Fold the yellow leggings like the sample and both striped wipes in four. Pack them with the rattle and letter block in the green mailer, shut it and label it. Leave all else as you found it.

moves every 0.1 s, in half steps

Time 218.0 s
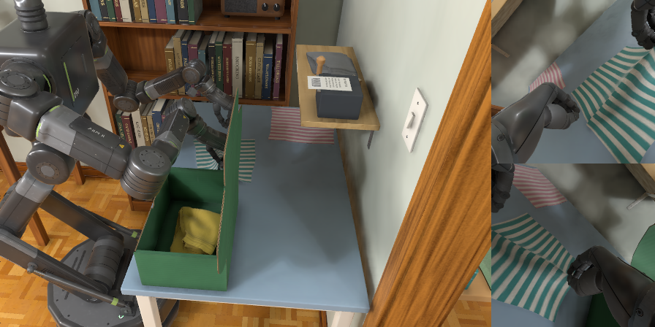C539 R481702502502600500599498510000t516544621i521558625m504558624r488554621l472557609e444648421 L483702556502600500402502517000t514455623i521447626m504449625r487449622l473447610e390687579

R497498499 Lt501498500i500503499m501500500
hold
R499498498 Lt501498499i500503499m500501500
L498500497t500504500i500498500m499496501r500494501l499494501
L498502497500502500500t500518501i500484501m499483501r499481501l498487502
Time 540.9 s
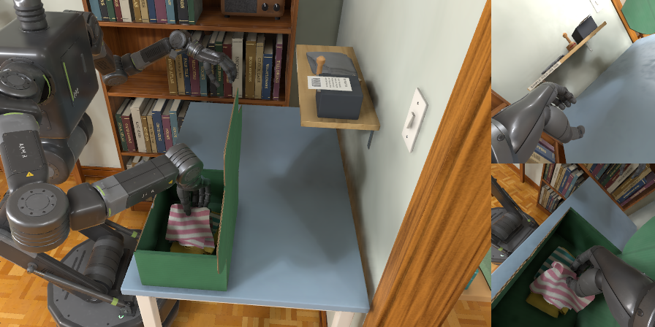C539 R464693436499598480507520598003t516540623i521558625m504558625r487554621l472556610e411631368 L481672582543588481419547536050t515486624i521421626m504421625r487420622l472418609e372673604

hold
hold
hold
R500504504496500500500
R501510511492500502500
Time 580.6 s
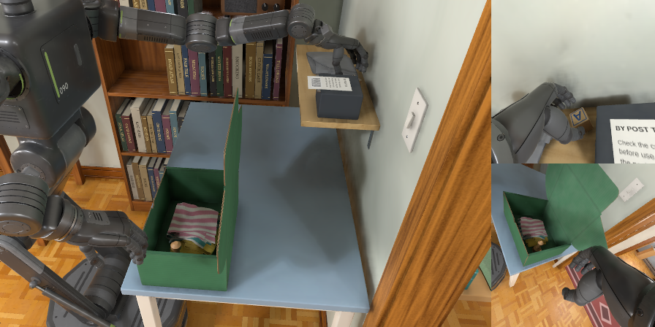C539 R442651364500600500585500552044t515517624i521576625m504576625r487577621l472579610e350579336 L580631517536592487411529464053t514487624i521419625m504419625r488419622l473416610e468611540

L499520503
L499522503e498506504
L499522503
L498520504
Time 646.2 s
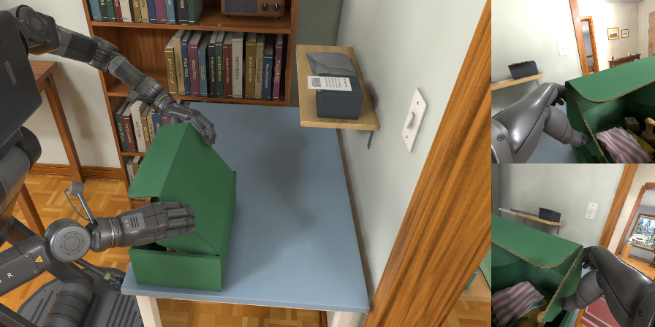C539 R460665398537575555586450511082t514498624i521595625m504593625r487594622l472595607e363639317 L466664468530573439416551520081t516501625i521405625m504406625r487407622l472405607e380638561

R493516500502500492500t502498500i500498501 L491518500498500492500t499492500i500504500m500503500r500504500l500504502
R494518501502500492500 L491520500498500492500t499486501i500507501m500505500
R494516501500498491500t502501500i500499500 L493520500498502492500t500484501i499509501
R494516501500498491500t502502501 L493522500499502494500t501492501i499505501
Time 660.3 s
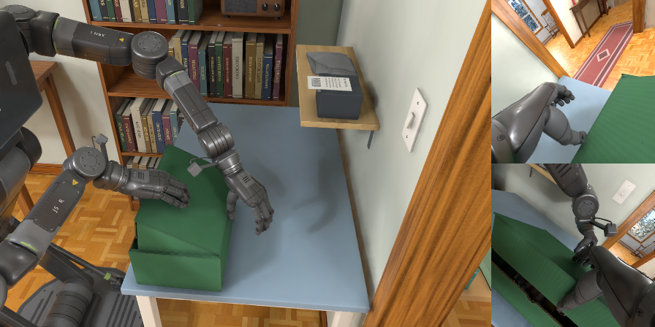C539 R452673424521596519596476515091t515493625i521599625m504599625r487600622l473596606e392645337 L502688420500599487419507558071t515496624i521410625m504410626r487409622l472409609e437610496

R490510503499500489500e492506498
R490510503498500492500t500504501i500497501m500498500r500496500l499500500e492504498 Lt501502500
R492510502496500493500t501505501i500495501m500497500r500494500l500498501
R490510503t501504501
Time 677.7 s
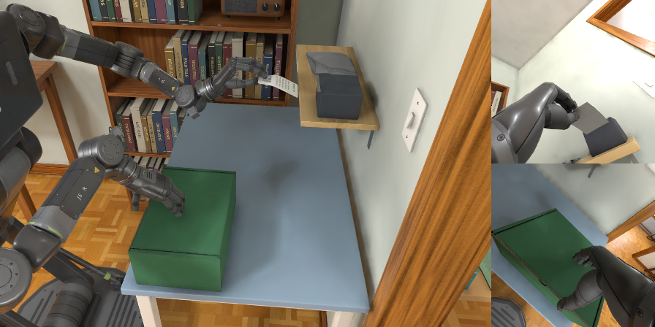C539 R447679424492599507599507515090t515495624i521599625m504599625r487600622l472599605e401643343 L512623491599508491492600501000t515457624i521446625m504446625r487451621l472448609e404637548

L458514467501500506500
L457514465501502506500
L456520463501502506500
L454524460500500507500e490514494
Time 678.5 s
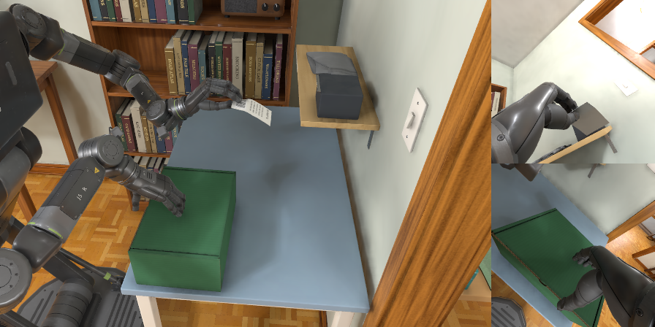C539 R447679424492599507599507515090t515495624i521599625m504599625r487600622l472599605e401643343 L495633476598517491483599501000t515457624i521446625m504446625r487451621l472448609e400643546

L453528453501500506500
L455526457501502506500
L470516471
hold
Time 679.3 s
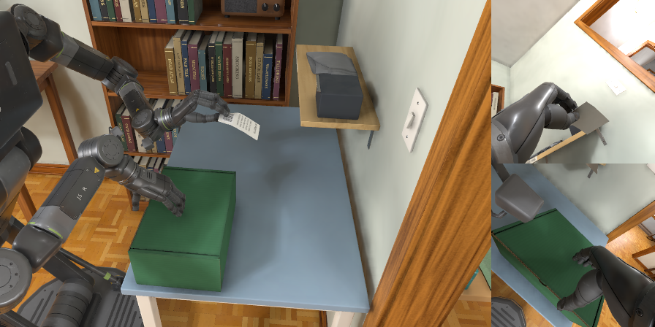C539 R447679424492599507599507515090t515495624i521599625m504599625r487600622l472599605e401643343 L487638468597521490479598502000t515457624i521446625m504446625r488452621l472448609e398648543

R503490485500494500500 L496500500
R508482470500486500500 L493500500
R513478458500480500500 L490502499
R514480460500478500500 L487502498
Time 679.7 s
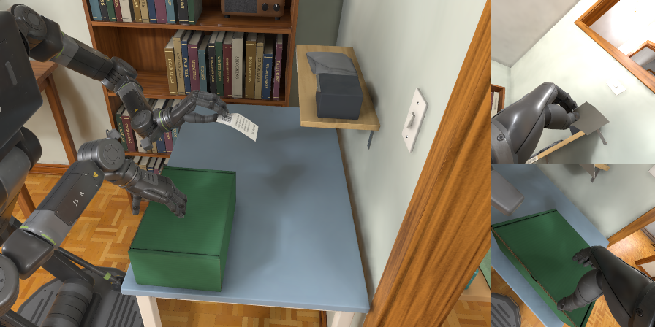C539 R449676419491599506597507525090t515495624i521599625m504599625r487600622l472599605e399639338 L486639468597521490479598502000t515457624i521446625m504446625r488452621l472448609e397648543

R518484467500474500500 L477512488499498503500
R524490477497470499500 L467520478500498504500
R529494481497468499500 L459528468500498504500e492520482
R530496483497468499500 L459530468500498504500
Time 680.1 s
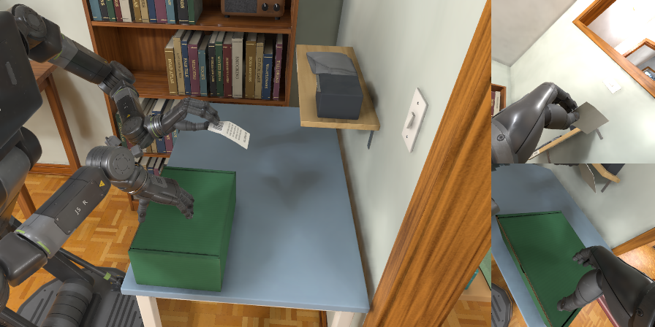C539 R454674414490600503590507544090t515495624i521599625m504599625r487600622l472599605e399634333 L480643464597523492477597502000t515457624i521446625m504446625r488452621l472448609e395651541

R530494483497466499500 L459530468500498504500
R530494483497466499500 L459530468500498504500
R530494483496466498500 L458528471500498504500
R528494484496466498500 L459528468500500504500
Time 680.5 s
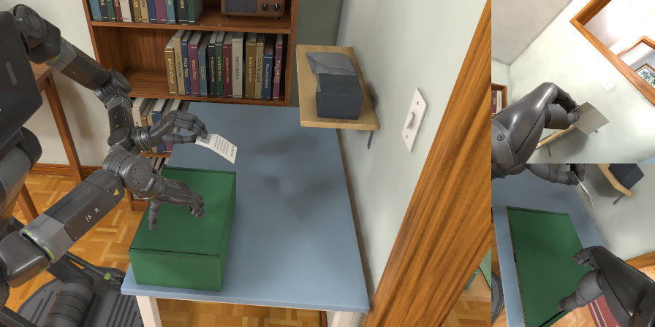C539 R460674410491600498577508563090t515495624i521599625m504599625r487600622l472599605e401630331 L472650457596526493474596502000t515457624i521446625m504446625r488452621l472448609e393656536

R528494484496466498500 L459528468501500506500
R526494485497468499500 L462530469501498506500
R517496490497480499500 L469530469500498504500
L477532467500500504500
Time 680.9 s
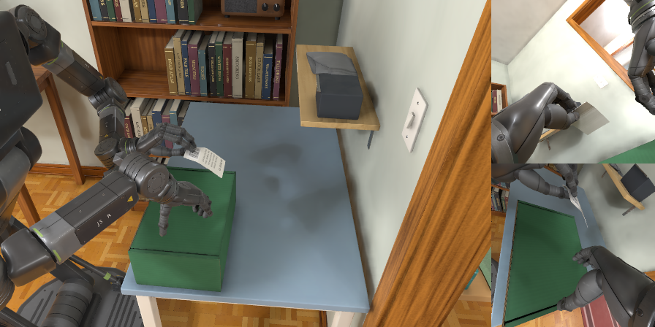C539 R465673408492600495565509576090t515495624i521599625m504599625r487600622l472599605e403627332 L465656451595530494470595502000t515457624i521446625m504446625r488452621l472448609e389661531

L483532466501500506500
L483532466500500507500e499514470
L483532466500500507500
L485532465501500506500
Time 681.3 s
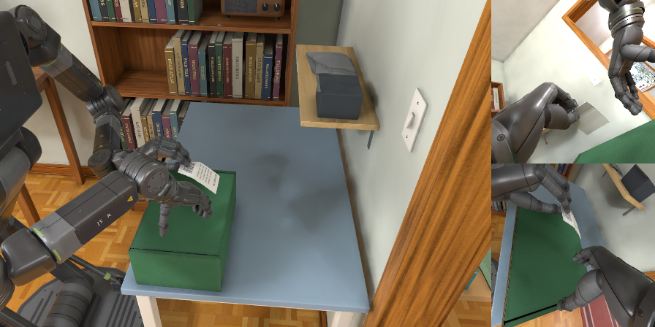C539 R465673408492600495565509576090t515495624i521599625m504599625r487600622l472599605e403627332 L463662445594534494466594502000t515457624i521446625m504446625r488452621l472448609e389664525

L485534465501500506500
L484530468501500506500
L489518481
hold
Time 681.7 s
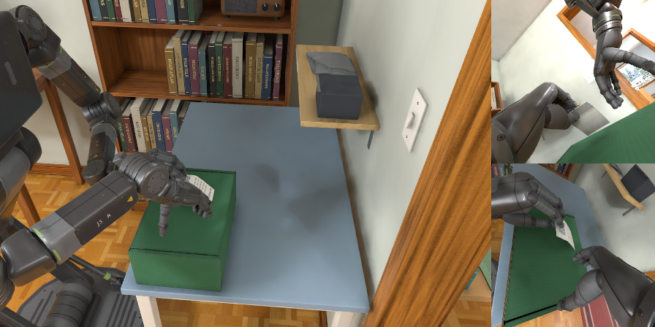C539 R465673408492600495565509576090t515495624i521599625m504599625r487600622l472599605e403627332 L460668439593537494463593503000t515457624i521446625m504446625r488452621l472448609e387667519

Lt501487494m501506496
hold
hold
hold
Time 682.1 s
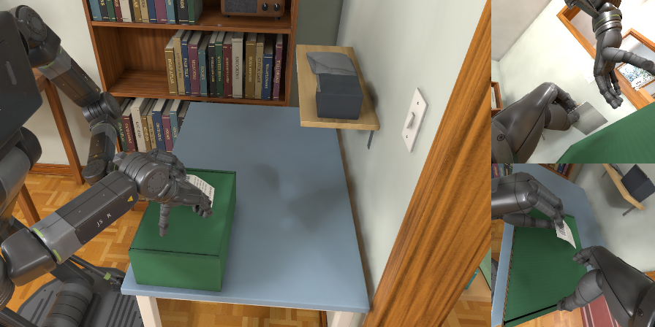C539 R465673408492600495565509576090t515495624i521599625m504599625r487600622l472599605e403627332 L460668439593537494463593503000t515457624i521446625m505447624r488452621l472448609e387667519

hold
L498500504
hold
hold
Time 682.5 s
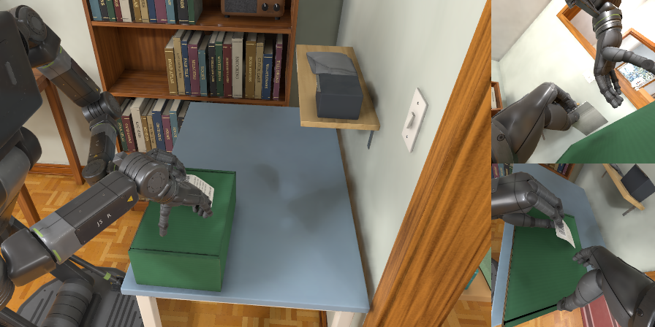C539 R465673408492600495565509576090t515495624i521599625m504599625r487600622l472599605e403627332 L460668439593537494463593503000t515457624i521446625m505447624r488452621l472448609e387667520

hold
R499498505 L502504503503508501500
R497500511 L502512503506512503500
R496500514 L500514504507510508500
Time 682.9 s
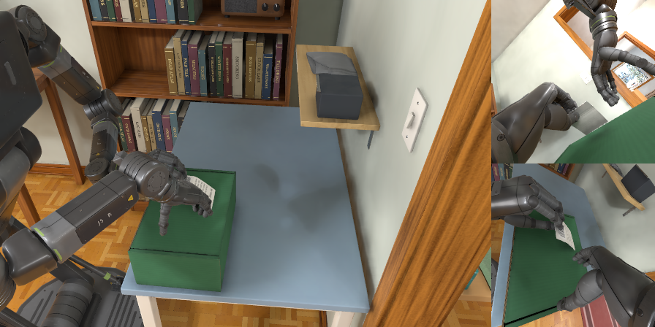C539 R464673408492600495565509576090t515495624i521599625m504599625r487600622l472599605e403627333 L460670439592538491462592506000t515457624i521446625m505447624r488452621l472448609e387666522

R495500515 L498514504503504510500
R496498514 L494512501501502511500
R496500514 L489510501501500513500
R496500514 L489510501502500515500
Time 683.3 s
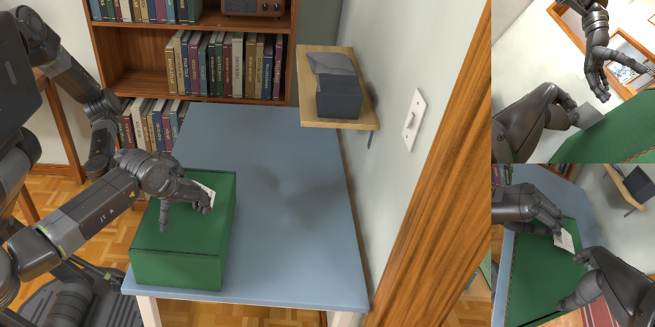C539 R464674411492600495565509576090t515495624i521599625m504599625r487600622l472599605e404628334 L459673439588547490454588509000t515457624i521446625m505447624r488452621l472448609e386666523

R496500514 L490510503502500515500
R495498515 L492510502502500515500
R496500516 L494510501502500515500
R499504531 L496512500502500515500
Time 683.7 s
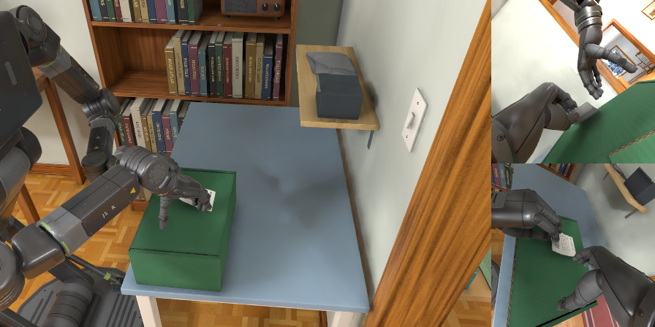C539 R463674414492600495565509576090t515495624i521599625m504599625r487600622l472599605e405629335 L458676440583556491445583510000t515457624i521446625m505447624r488452621l472448609e385666524

R501508546e521504529 L496512500502500515500
R501510557 L496512500501500513500
R502508556 L497510502500500512500
R501512543 L498512501500500512500
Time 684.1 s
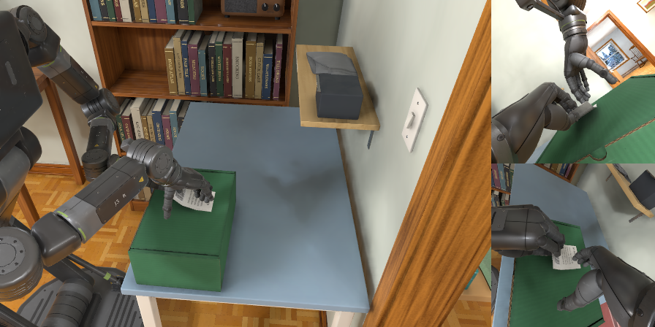C539 R464676425492600495565509576090t515495624i521599625m504599625r487600622l472599605e410630342 L457679440577563491438578510000t515457624i521446625m505447624r488452621l472448609e385666524

R501514530 L498512501501500511500e507498500
R498516520 L498510501501500511500
R498512517 L500508500502500508500
R500506512 L500506500500500504500
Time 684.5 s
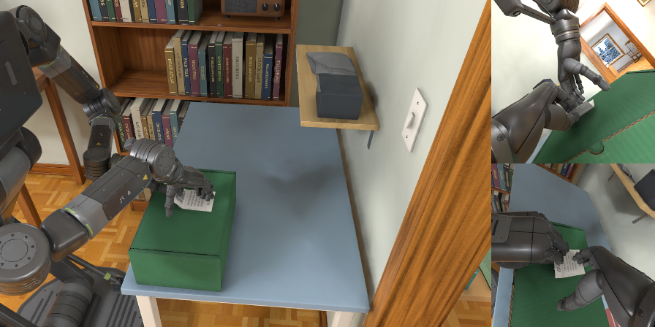C539 R464679428492600495565509576090t515495624i521599625m504599625r487600622l472599605e411632346 L457681440573568492433574511000t515457623i521446625m505447624r488451621l472448609e386666524

R499502505
R498500501 Lt500487496m500505498r500502499
hold
hold
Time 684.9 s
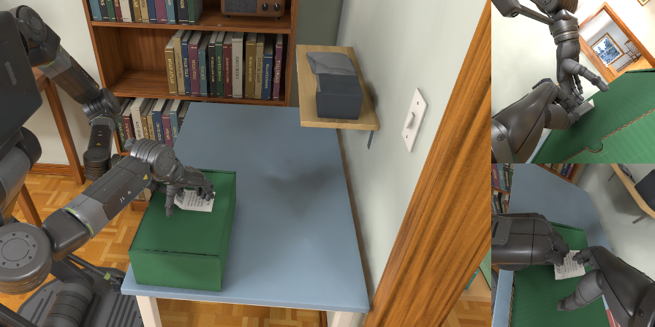C539 R464679429492600495565509576090t515495624i521599625m504599625r487600622l472599605e411632347 L457681440573568492433573511000t515457624i521446625m504447625r488451621l472448609e386666524

hold
hold
R502498499
hold
hold
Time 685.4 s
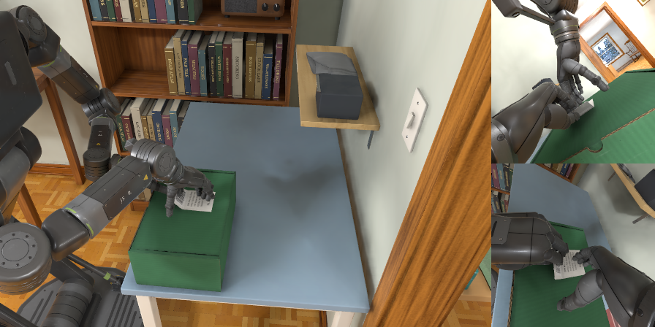C539 R464679429492600495565509576090t515495624i521599625m504599625r487600622l472599605e411632347 L457681440573568492433573511000t515457624i521446625m504447625r488451621l472448609e385666524

hold
R498506501
R498512501 Lm500504498r500503498
R498512501
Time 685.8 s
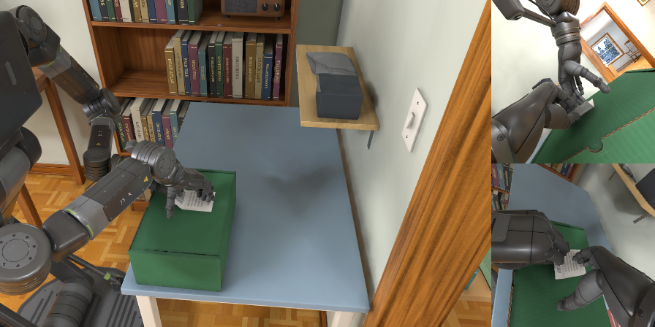C539 R464681429492600495565509576090t515495624i521599625m504599625r487600622l472599605e411633347 L457681440573568492433573511000t515457624i521446625m504447625r488451621l472448609e385666524

R500506500
R498504501
hold
hold
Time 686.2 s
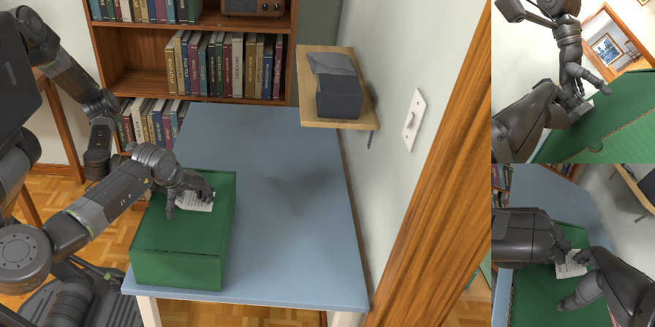C539 R464682429492600495565509576090t515495624i521599625m504599625r487600622l472599605e411633347 L457681440573568492433573511000t515457624i521446625m504447625r487451621l472448609e385666524

R500500500
hold
hold
hold
hold
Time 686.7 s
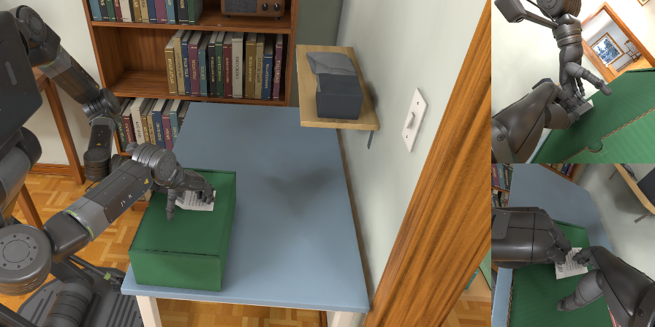C539 R464682429492600495565509576090t515495624i521599625m504599625r487600622l472599605e411634347 L457682440573568492433573511000t515457624i521446625m504447624r487452620l472448609e386666524

R498500501
hold
hold
hold
Rm501500501
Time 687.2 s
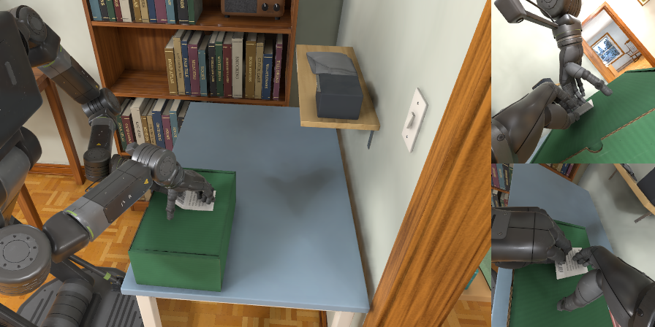C539 R464682429492600495565509576090t515495624i521599625m503599625r487600622l472599605e411634347 L457682440573568492433573511000t515457624i521446625m504447624r487452620l472448609e386666524

Lt500490496i500506498m500503499
Lt500497499i500502500m500501500r500501500
Lt500501500i500499500m500499500r500499500
Lt500501500m500498500r500498500l500498500
